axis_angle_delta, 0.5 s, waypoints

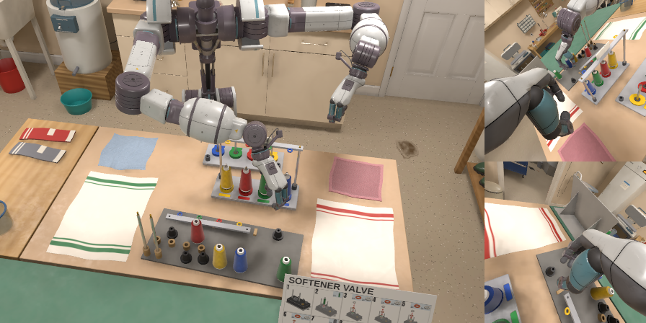R 756 181 180, -3 0 -100, 93 36 -3, 34, tips 22 31 153, 34 86 155, 9 85 154. L 524 454 335, 0 0 -100, -77 64 0, 15, tips 24 -33 134, 26 -82 136, 8 -55 93. Base. Camera 1786 -71 1372, -71 9 -69, 12 99 1

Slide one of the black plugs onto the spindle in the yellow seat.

right position: 4.7 2.0 -9.1; rotation: 0.55 -0.62 -0.55 2.0; gripper: 3.4; thumb: 0.0 0.0 0.0; index: 0.0 0.0 0.0; middle: 0.0 0.0 0.0
left position: 0.0 0.0 0.0; rotation: -0.95 -0.32 -0.03 0.1; thumb: 0.0 0.0 0.0; index: 0.0 0.0 0.0; middle: 0.0 0.0 0.0
base: 0.0 0.0 0.0
